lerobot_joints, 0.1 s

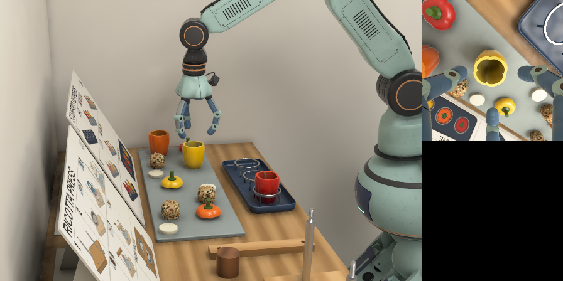R joints -1 24 90 0 57 -112, 514 8 121, 0 1 -100, -39 92 1, 72, tips 0 -44 147, 38 22 147, -38 22 147. Torso joints 253. Camera 482 1495 616, -1 -94 -33, -100 0 2
{"j1.pos": -0.7, "j2.pos": 24.1, "j3.pos": 90.2, "j4.pos": 0.3, "j5.pos": 57.0, "j6.pos": -112.3, "grip.pos": 51, "thumb_x.pos": 0.0, "thumb_y.pos": -43.8, "thumb_z.pos": 146.9, "index_x.pos": 37.8, "index_y.pos": 22.1, "index_z.pos": 146.8, "middle_x.pos": -38.2, "middle_y.pos": 22.0, "middle_z.pos": 146.8, "t1.pos": 253.3}

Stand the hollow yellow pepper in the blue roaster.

{"j1.pos": 0.4, "j2.pos": 25.3, "j3.pos": 87.6, "j4.pos": 0.2, "j5.pos": 58.0, "j6.pos": -113.3, "grip.pos": 51, "thumb_x.pos": 0.0, "thumb_y.pos": -44.1, "thumb_z.pos": 146.9, "index_x.pos": 38.0, "index_y.pos": 21.6, "index_z.pos": 147.0, "middle_x.pos": -38.5, "middle_y.pos": 22.3, "middle_z.pos": 146.9, "t1.pos": 253.3}
